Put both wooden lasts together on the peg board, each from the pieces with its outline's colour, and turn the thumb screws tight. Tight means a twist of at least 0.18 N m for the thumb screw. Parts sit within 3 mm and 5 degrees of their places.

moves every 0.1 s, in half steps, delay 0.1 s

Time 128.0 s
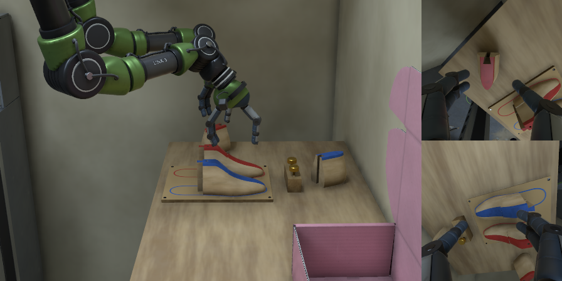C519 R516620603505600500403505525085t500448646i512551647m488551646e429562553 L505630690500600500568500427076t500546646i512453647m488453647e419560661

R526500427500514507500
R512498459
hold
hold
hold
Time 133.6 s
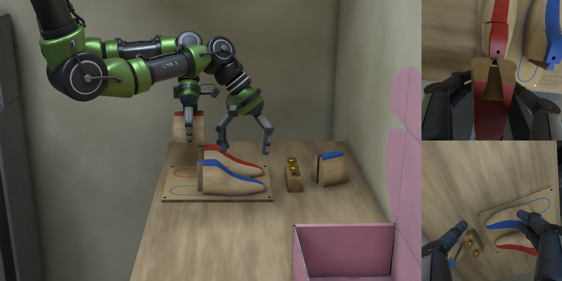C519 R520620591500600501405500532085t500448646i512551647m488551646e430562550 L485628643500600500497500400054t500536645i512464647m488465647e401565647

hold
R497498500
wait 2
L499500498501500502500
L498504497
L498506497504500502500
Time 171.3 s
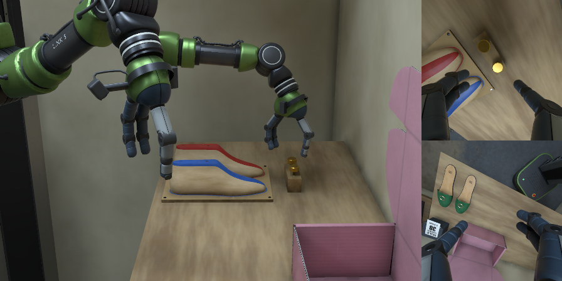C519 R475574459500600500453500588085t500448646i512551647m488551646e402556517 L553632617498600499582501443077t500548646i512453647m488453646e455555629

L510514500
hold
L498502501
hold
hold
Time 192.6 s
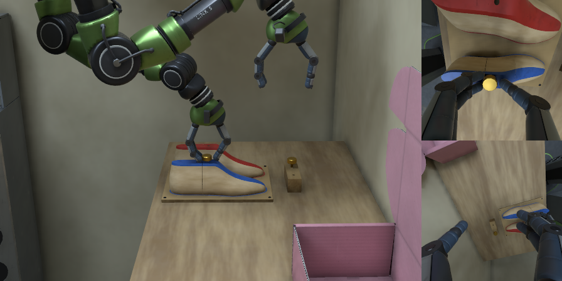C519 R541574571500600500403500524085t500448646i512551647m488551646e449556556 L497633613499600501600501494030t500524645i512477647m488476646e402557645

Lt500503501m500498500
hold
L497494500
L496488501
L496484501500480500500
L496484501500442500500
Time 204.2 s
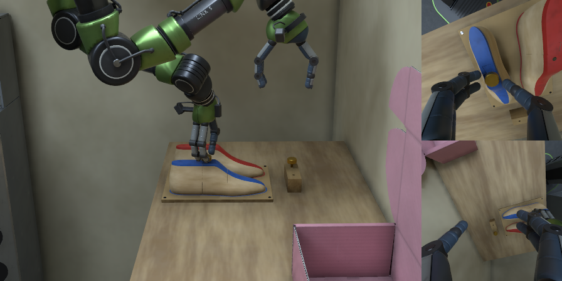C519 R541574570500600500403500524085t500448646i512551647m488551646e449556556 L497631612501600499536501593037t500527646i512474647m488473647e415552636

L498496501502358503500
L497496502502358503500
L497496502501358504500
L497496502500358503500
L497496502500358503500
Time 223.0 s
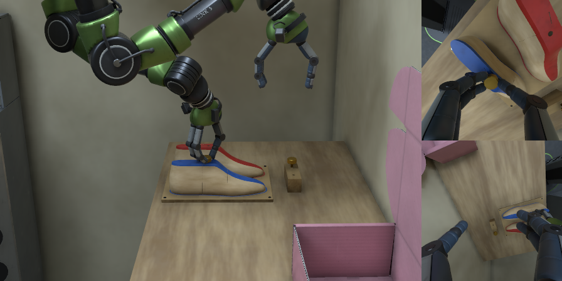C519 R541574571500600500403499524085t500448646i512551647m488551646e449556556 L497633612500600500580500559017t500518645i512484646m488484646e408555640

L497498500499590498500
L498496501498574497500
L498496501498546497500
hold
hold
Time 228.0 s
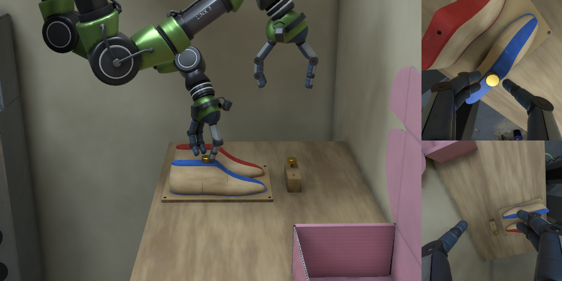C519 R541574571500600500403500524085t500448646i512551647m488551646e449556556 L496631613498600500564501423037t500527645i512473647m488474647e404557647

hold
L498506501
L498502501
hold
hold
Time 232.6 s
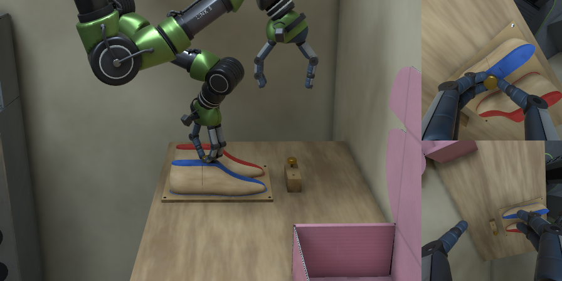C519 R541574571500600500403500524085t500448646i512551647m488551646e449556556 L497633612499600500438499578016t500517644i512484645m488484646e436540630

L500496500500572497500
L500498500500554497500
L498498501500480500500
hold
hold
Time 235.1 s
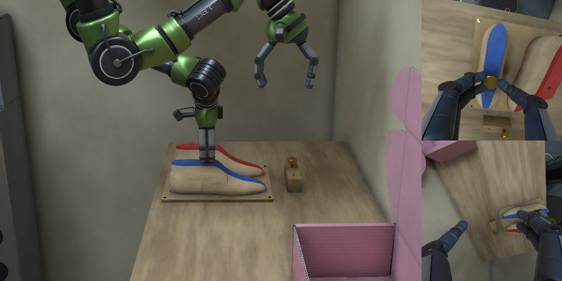C519 R541574571500600500403499524085t500448646i512551647m488551646e449556556 L497633613500600501498499600016t500518644i512484645m488485645e425547632

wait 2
L496498498500498500500
L496498498500494500500
L496498495500494500500
hold
L496498495499498498500
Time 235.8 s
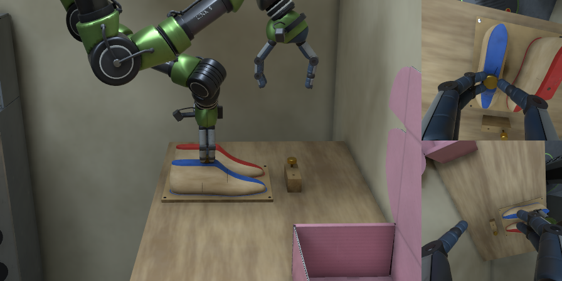C519 R541574571500600500403500524085t500448646i512551647m488551646e449556556 L497633612499600501496499600016t500518644i512484645m488485645e426547631

hold
hold
hold
Rt500503500i500496500m500495500 Lt500484494i500513495m500512495
Rt500511500i500488500m500487500 L497498500498500501500t500494499i500505499m500504499
Rt500511500i500488500 Lt500501500i500499500m500499500
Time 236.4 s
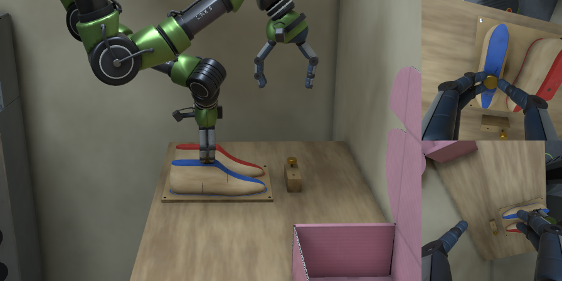C519 R541574571500600500403500524084t500449646i512550647m488550646e449556556 L497633612500600501495499600016t500518644i512484645m488485645e426547631

Rt500511500i500488500m500488500 Lt500502500i500498500m500498500
Rt500512500i500488500m500489500 L497500500t500502500i500497500m500497500
Rt500504499i500497500m500497500 L497498500t500502499i500495500m500496500
R499504508t500512498i500491499m500491499 L498492501t500510500i500489501m500489501
R501512519500498500500t500502500i500498500m500499500 L496480505t500511500m500489501
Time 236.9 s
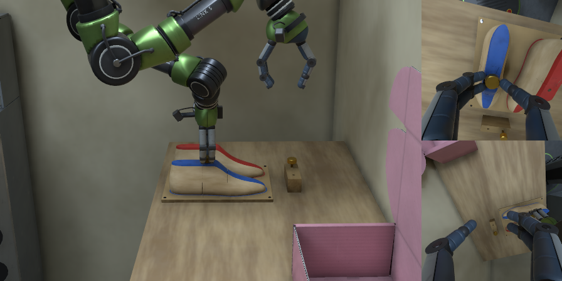C519 R541574570500600500403500524051t500465645i512534647m488534646e449556556 L497633612499600501495499600026t500523645i512479646m488480646e426547631

R506528542500496500500t500511498i500491499m500492499 L489462515i500492500
R511544566500494500500t500499501i500500501m500500501 L478444531t500503500i500496500m500495500
R517562591500492500500i500501500 L462434553t500499501
R522576611500490500500 L445432577
R524584621500488497500i500501500m500501500 L431440598500498500500
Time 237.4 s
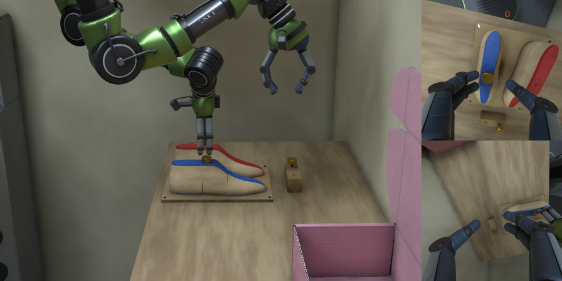C519 R544581579499600500402499522042t500471645i512529647m488529647e450555558 L494625615500600500495500600045t500532645i512470646m488470647e419550635

R525588623500488497500t500499500 L421450612
R525588625500488497500 L418458617
R526588627502488499500 L417464620500498500500
R526588627502488499500 L415468621
R527588624502488499500 L415470621
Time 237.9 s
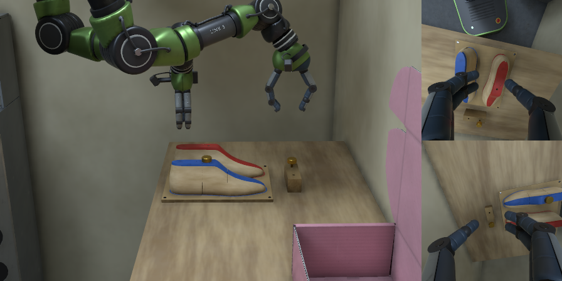C519 R549599605499600500401499513045t500469646i512530647m488530647e456552566 L480615637500600499494501600044t500531646i512470646m488470647e399558648

R525584615502488499500 L413470621503498500500
R521576603502490499500 L411470619503496500500
R516558580 L413470618
R509538556502496499500 L416470616
L423472608500498500500
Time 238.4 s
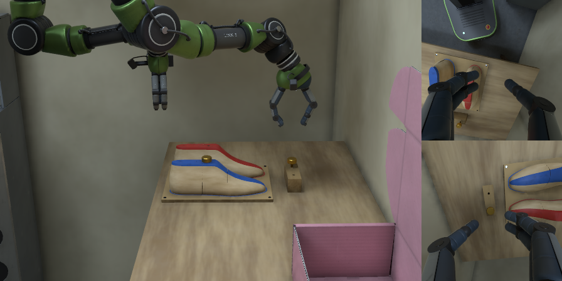C519 R555616627499600500400499506045t500469646i512530647m488530647e468543580 L463609662500600499492501600044t500531646i512470646m488470647e378558653

R500506510502498499500 L433476594
L449482569
R499500498 L464488546
L481492524
hold
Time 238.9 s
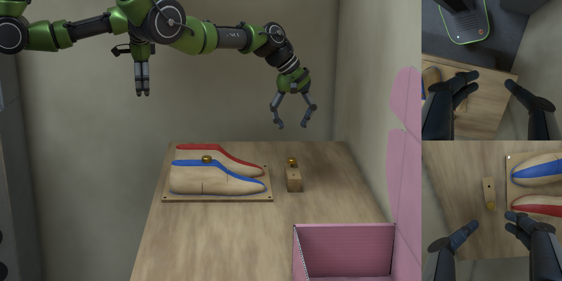C519 R555618631499600500400499505045t500469646i512530647m488530647e470541583 L450605680500600499491501600044t500531646i512470646m488470647e367557649

hold
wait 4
L499500498
hold
hold
hold
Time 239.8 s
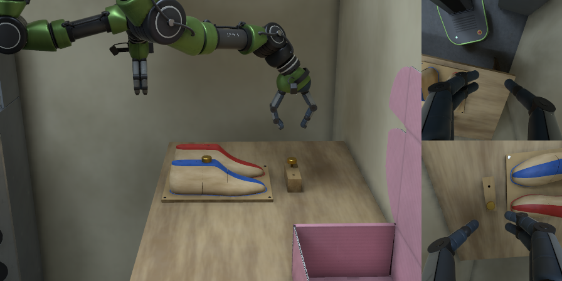C519 R555618631499600500400499505045t500469646i512530647m488530647e470541583 L449604682500600499491501600044t500531646i512470646m488470647e366557649

R499502498 L498504497
R499516498e501516502 L498516497e503518500
R499534498e501536502 L498536497e503536500
R499552498e501550502 L499552498e503552500
R499562498e502554503 L500562500e503556500
R499562498e504554502 L500562500e503556500
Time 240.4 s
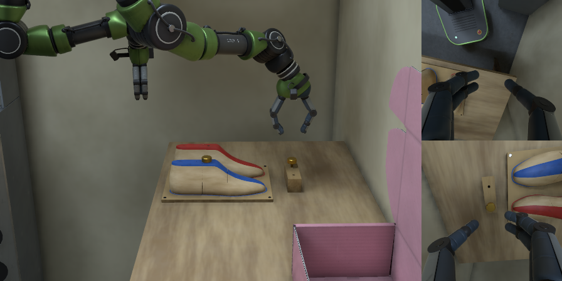C519 R555623631499600500400499505045t500469646i512530647m488530647e470545583 L449609681500600499491501600044t500531646i512470646m488470647e366561649

R499554498e500556500 L499554498e503556500
R497538500e499550498 L499538498e503550500
hold
hold
hold
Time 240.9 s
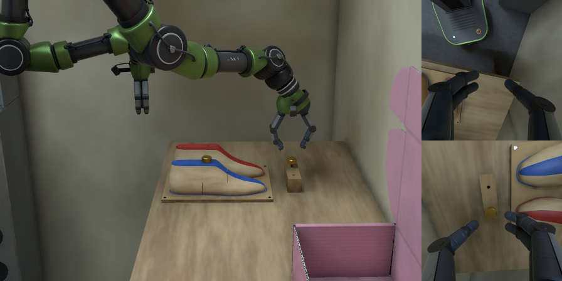C519 R555634631499600500400499505045t500469646i512530647m488530647e470556583 L449619681500600499491501600044t500531646i512470646m488470647e366572649

hold
hold
R500510497
R500522497
R502540496
R502550496
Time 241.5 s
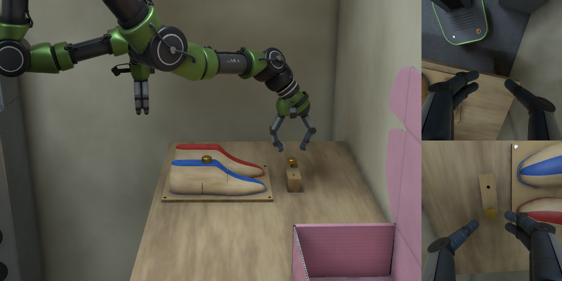C519 R555635631499600500400499505045t500469646i512530647m488530647e471555583 L449620681500600499491501600044t500531646i512470646m488470647e366572649

R500546497
R498534497
R498518497
hold
hold
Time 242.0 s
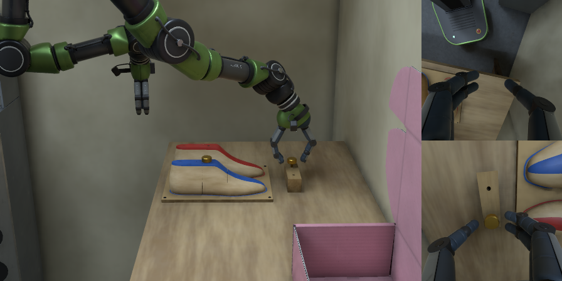C519 R556644631499600500400499505045t500469646i512530647m488530647e474552585 L449620682500600499491501600044t500531646i512470646m488470647e366572649

R499500498
hold
hold
hold
R497498500499500498500t500509500i500492500m500491500
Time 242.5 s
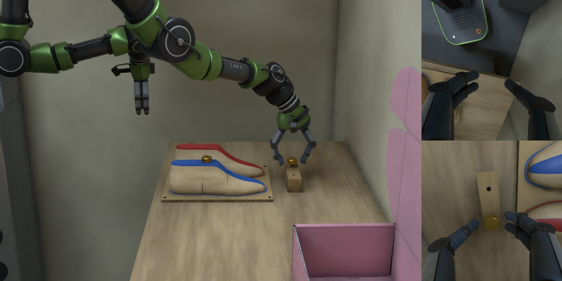C519 R556644631499600500400499505045t500469646i512530647m488530647e475552586 L449620681500600499491501600044t500531646i512470646m488470647e366572649

Rt500512500i500488500m500488500
R497498500t500512500i500488500m500488500
Rt500508500i500492500m500492500
Rt500505498i500497499m500496499
Rt500509496i500494497m500494497
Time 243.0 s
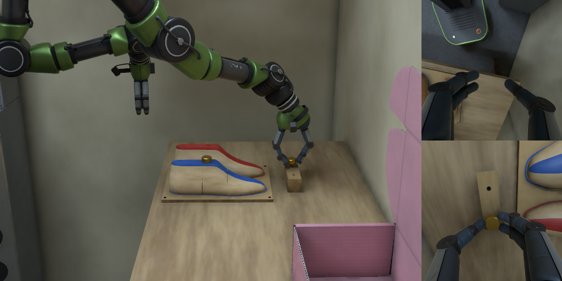C519 R556644631500600500400500505021t500481646i512519647m488518647e475551586 L449620681500600499491501600044t500531646i512470646m488470647e366572649

R499498498t500515494i500490496m500490496
Rt500515494i500490496m500490496
Rt500515494i500489496m500489496
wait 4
R497496500
hold
hold
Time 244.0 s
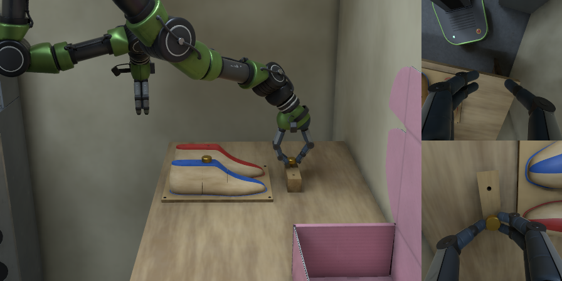C519 R556644631500600500400500505018t500483645i512518646m488517646e475551586 L449620681500600499491501600044t500531646i512470646m488470647e366572649

R497484500
R497470500
R496448498
R496434498
R499436498
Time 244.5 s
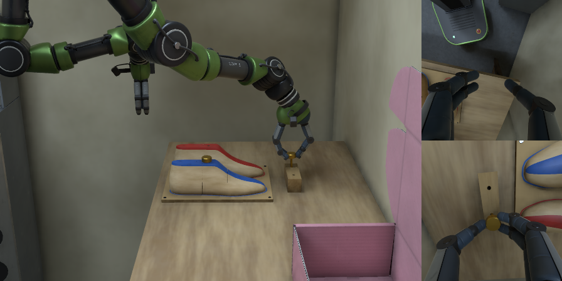C519 R556639631500600500400500505018t500483644i512518646m488517646e473553585 L449620682500600499491501600044t500531646i512470646m488470647e366572649

R499450498
R499470498
hold
hold
hold
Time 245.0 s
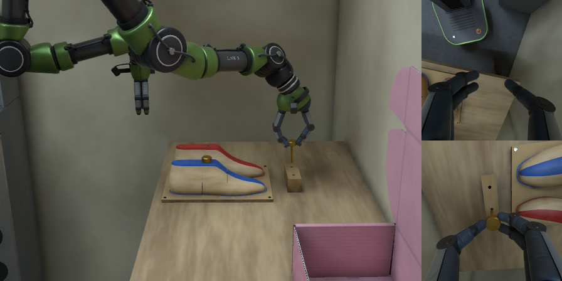C519 R556631631500600500400500505018t500483644i512518646m488517646e470556582 L449620682500600499491501600044t500531646i512470646m488470647e366572649

hold
hold
hold
R499500498
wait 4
R499488498e500488500 L497488500e503490500
R499472498e500472500 L497472500e503472500
R499452498e500458500 L499452498e503458500
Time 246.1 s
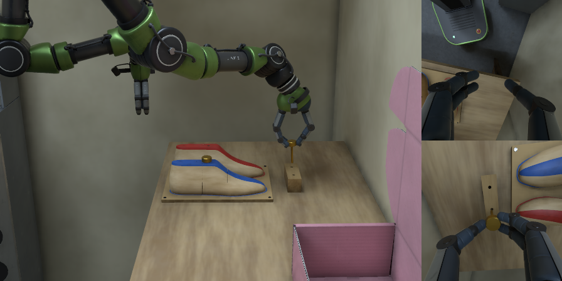C519 R556631631500600500400500505018t500483644i512518646m488517646e470556583 L449619682500600499491501600044t500531646i512470646m488470647e366572649

R499438498e499450498 L498440497e504450502
R498436497e499448498 L498438497e504448502
R499440498e500446500 L499440498e503448500
R499450498e503444500 L499452498e503448500
R499466498e505452504 L499468498e503456500
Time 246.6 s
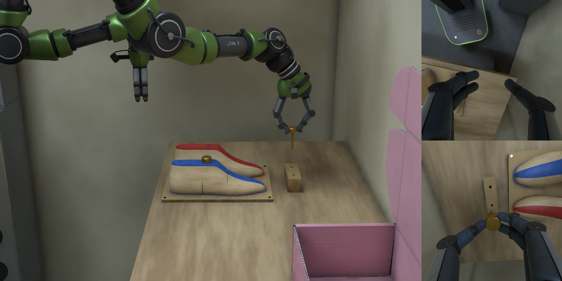C519 R556620631500600500400500505018t500483644i512518646m488517646e470547582 L449608681500600499491501600044t500531646i512470646m488470647e366562649

hold
hold
R497498500 L497498500
hold
hold
hold
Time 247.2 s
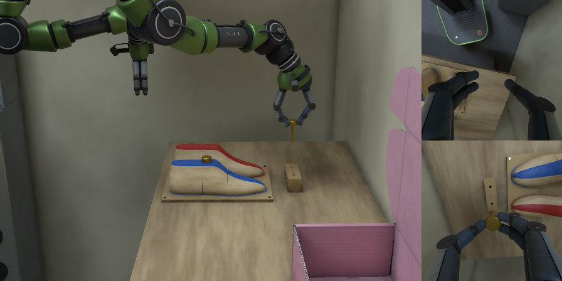C519 R556617631500600500400500505018t500483644i512518646m488517646e470541583 L449605681500600499491501600044t500531646i512470646m488470647e366557649

R490494500500498500500
R476490501499494498500
R443488507496484498500
R411484513494474499500
R377488518492462499500
R355490522490454497500
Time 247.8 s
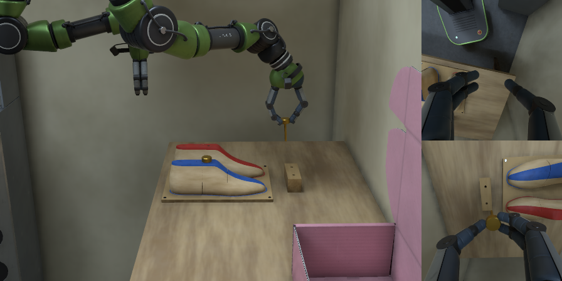C519 R549615632501600498400501498018t500483644i512518646m488517646e463545580 L449605682500600499491501600044t500531646i512470646m488470647e366557649

R342496524489448495500
R337498525489448495500
R342502524489448495500
R352504524489452495500t500513495i500488496m500488496
R373508519490460497500
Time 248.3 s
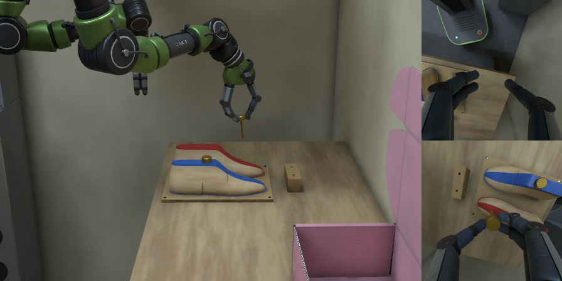C519 R518614637506599492407503464018t500483644i512518646m488517646e442555570 L449605682500600499491501600044t500531646i512470646m488470647e366557649

R399510514493468498500
R432510508497480500500
R461508504500488500500
R481504501
hold
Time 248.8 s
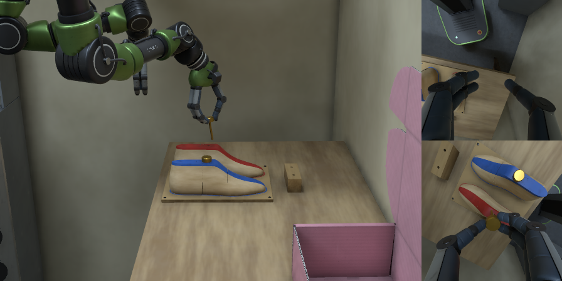C519 R499616640510599489417503445018t500483644i512518646m488517646e434558563 L449605682500600499491501600044t500531646i512470646m488470647e366557649

hold
hold
R499500498502500503500
R499500498503500508500
R500500497508502514500
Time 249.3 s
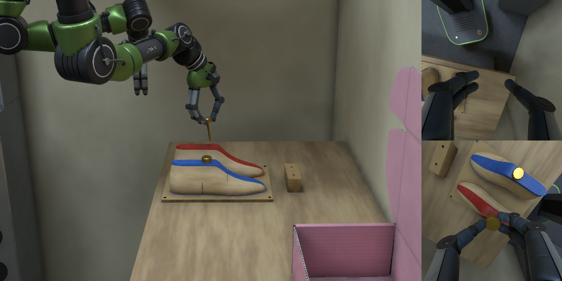C519 R498617641509599490417502444018t500483644i512518646m488517646e433558563 L449605682500600499491501600044t500531646i512470646m488470647e366557649

R502500499511502519500
R503500498511502519500
R502500499511502515500
hold
R499498498504500505500
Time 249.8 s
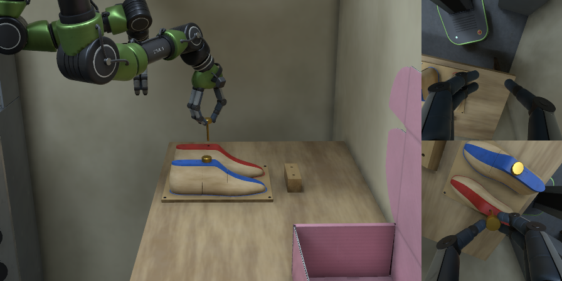C519 R499617641498600496417496445018t500483644i512518646m488517646e435558563 L449605682500600499491501600044t500531646i512470646m488470647e366557649

hold
hold
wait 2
R500504497
R499510496
R501514494
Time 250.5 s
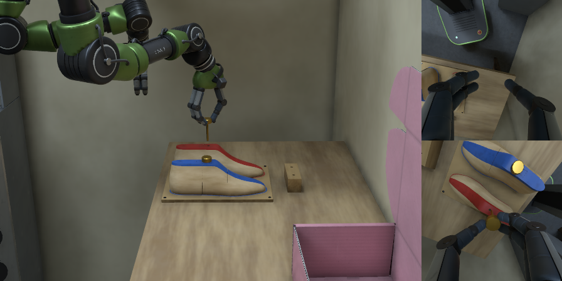C519 R499618641496600497417495445018t500483644i512518646m488517646e435558563 L449605682500600499491501600044t500531646i512470646m488470647e366557649

R499514496
hold
R499504498
hold
hold
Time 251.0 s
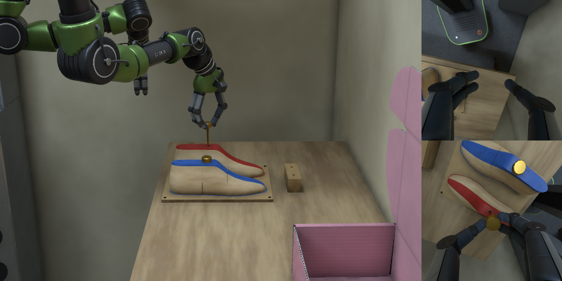C519 R499620640496600497417495445018t500483644i512518646m488517646e435558563 L449605682500600499491501600044t500531646i512470646m488470647e366557649

hold
Rt500514494i500489496m500489496
R500498500500500497500
R500500500
R499502498
R499504498
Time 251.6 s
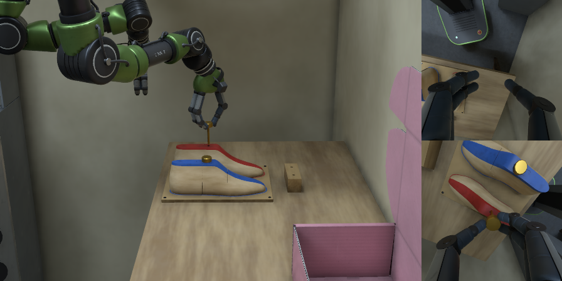C519 R499620641497600497417496445018t500483644i512518646m488517646e435558563 L449605682500600499491501600044t500531646i512470646m488470647e366557649

R499506498
R499508498
R499510498
R499512498
R499514498
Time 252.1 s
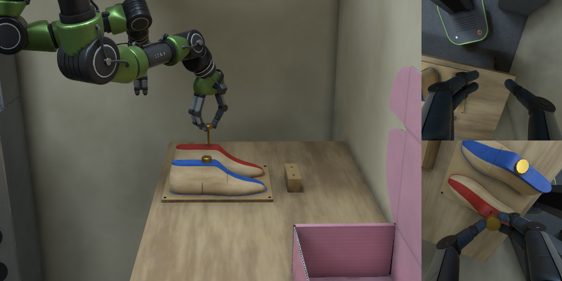C519 R499621641498600497417497445017t500483644i512518646m488517646e435558563 L449604681500600499491501600044t500531646i512470646m488470647e366557649

R499498498
hold
hold
hold
hold
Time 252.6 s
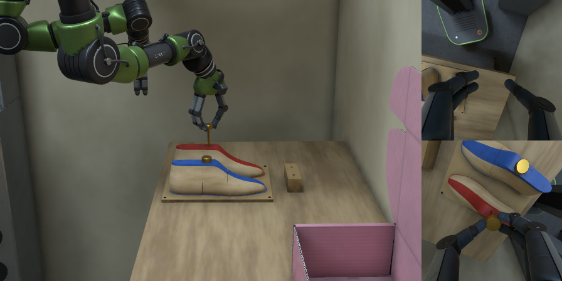C519 R499621641498600497417496445017t500483644i512518646m488517646e435558563 L449605682500600499491501600044t500531646i512470646m488470647e366557649

R496492498
R496484498
R499476498
R499474498
R499478498
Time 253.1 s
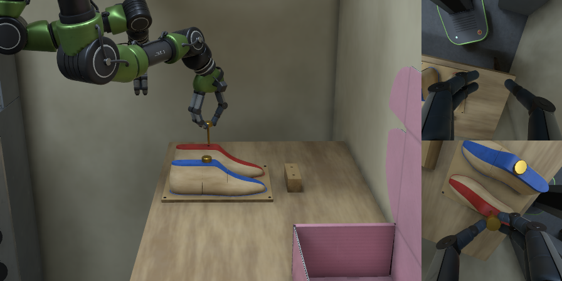C519 R499618641498600497417496445018t500483644i512518646m488518646e435558563 L449604682500600499491501600044t500531646i512470646m488470647e366557649

R499488498
hold
hold
R499504498
R499508498500500503500
R499512498
